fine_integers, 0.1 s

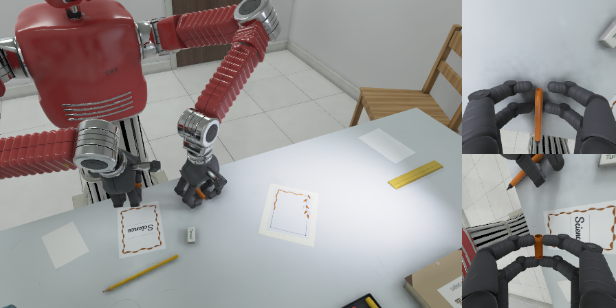R 518 15 84, -37 18 -91, 88 -26 -41, 7, tips 18 -12 130, 18 12 130, -18 6 130, -18 -6 129. L 541 183 -3, 0 0 -100, 20 -98 0, 20, tips 18 19 129, 18 -17 128, -18 -17 128, -18 17 129. Camera 1094 -13 675, -67 34 -66, 42 90 3
51759,1522,8383,-22200,-16296,2727,734,1841,-1181,13012,1842,1153,12970,-1842,588,12954,-1842,-583,12941,54133,18331,-323,31253,3150,17,1994,1845,1909,12916,1842,-1684,12828,-1842,-1689,12841,-1842,1685,12859

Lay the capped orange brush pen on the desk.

51753,1504,8376,-22200,-16295,2730,0,1841,-624,12621,1842,144,12433,-1842,-243,12412,-1842,238,12402,54136,18336,-391,31247,3156,21,2363,1845,1978,12938,1842,-1984,13028,-1842,-1989,13041,-1842,1985,13059
